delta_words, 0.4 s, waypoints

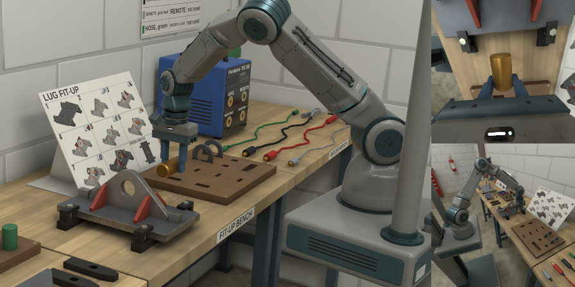R -72 599 1781, 0 100 0, -88 0 47, 40. Base. Camera 1524, 2 29 96, 100 -6 0

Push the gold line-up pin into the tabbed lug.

R left 63 down 8 near 86 tipnear 1 close 10
